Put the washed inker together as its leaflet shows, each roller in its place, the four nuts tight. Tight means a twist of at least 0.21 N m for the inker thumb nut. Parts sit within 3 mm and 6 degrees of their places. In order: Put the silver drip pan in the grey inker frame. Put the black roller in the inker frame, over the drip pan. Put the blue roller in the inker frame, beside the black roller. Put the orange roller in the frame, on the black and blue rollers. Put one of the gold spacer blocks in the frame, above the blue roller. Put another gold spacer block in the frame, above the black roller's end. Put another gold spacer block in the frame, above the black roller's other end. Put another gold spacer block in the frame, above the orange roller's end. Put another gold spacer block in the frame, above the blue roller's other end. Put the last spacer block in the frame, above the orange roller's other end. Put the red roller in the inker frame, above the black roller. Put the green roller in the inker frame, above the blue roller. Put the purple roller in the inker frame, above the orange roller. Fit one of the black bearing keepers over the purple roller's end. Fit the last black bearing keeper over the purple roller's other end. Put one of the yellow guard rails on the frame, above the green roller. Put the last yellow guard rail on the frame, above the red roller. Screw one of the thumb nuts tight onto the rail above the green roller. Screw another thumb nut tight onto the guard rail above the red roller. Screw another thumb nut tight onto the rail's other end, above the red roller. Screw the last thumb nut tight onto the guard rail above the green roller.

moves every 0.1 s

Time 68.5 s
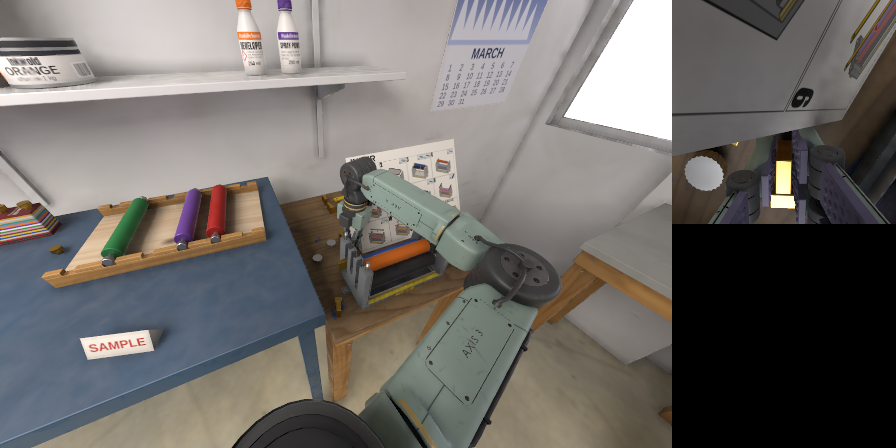C539 R512623378496600503576505435011e566571303 E485539

R500479500
R500465500
R501455500
R505456499500501500500
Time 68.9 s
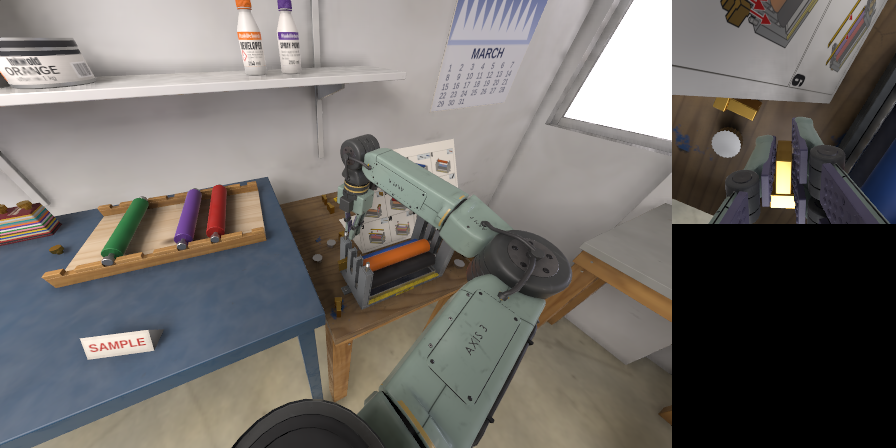C539 R512607378496600504576505435011e565564303 E485539

R512461497500502500500
R526469494499505500500
R539475492499507500500e510482479
R549475491499509500500e511477473
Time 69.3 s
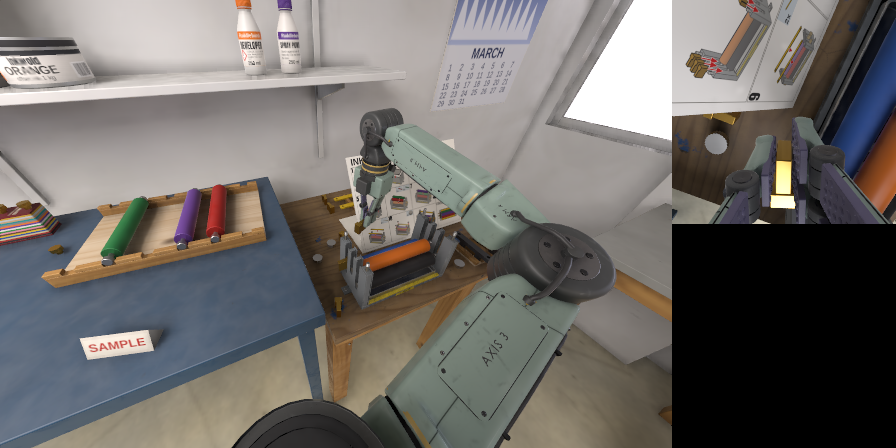C539 R525594375497600503570504429011e567556297 E485539

R553473490499510499500
R552473489499510499500
R554473489499510499500
R552474489499510499500
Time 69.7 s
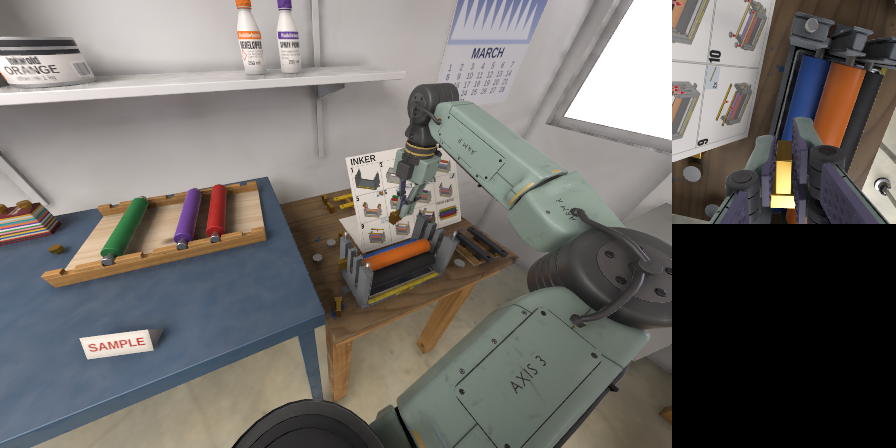C539 R545584371498600502560503420010e571548287 E485539

R552475489499510499500
R554478489499510498500
R554484489499510499500
R548493491499509499500
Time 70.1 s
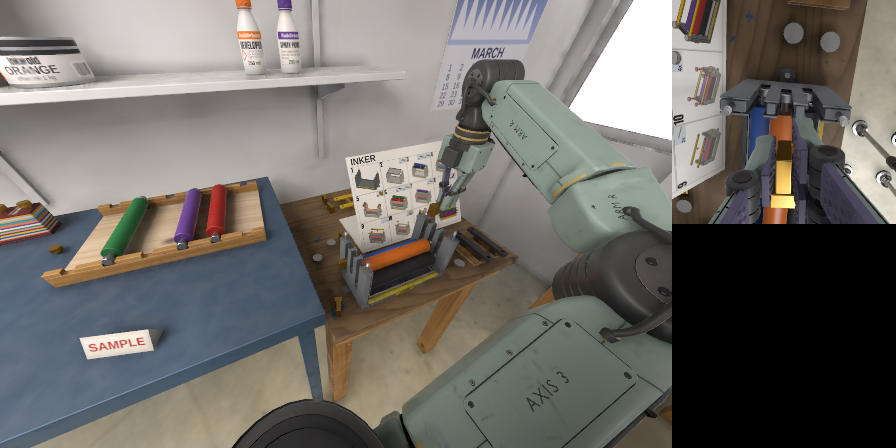C539 R570574366499600501546502411010e572545281 E485539

R539502492499508499500
R526514495499505499500
R514523497
R505525499500501499500
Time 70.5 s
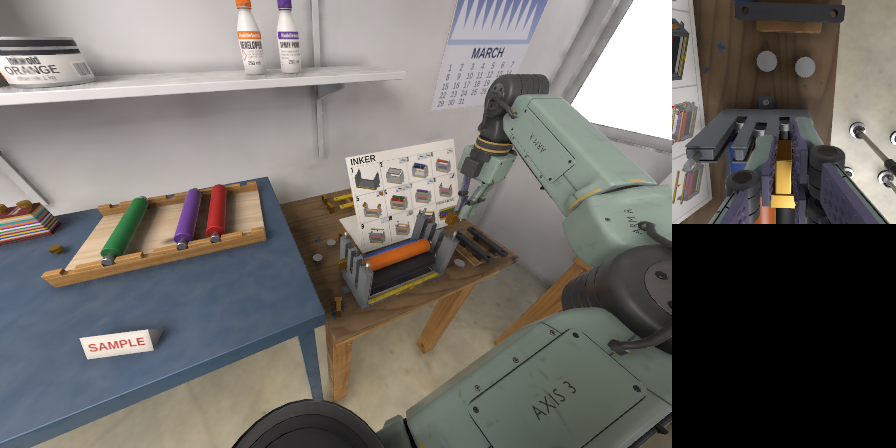C539 R580580364500600500541500409010e574547279 E485539

R501521500
R500512500
hold
hold
hold
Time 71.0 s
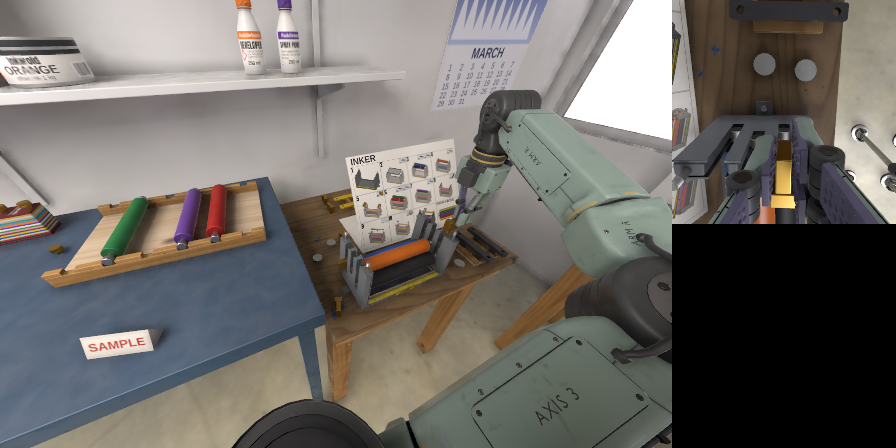C539 R580585364500600500540500409010e576550277 E485539

R500503501499500501500
R500507501499500502500
R500507500
R500505500
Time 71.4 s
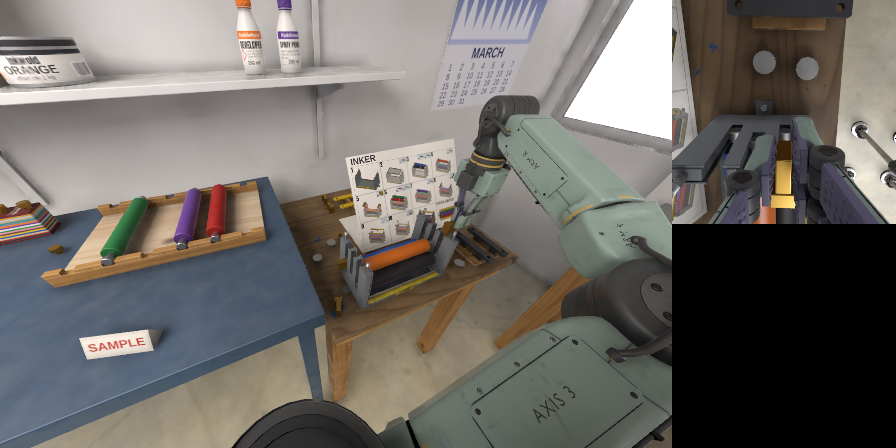C539 R580588364499600499540500409010e576551278 E485539

R500503500
R500503500
R500503499
R500504500
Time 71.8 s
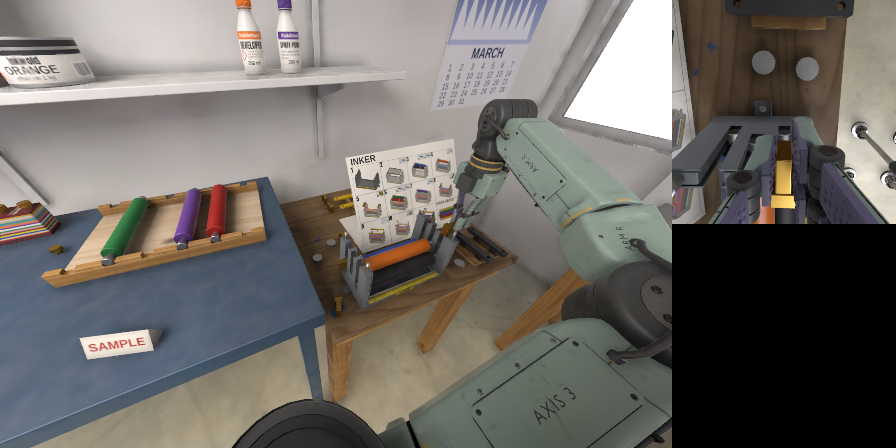C539 R580589364499600499540500409010e576552278 E485539

hold
hold
hold
R499506500
R499514500
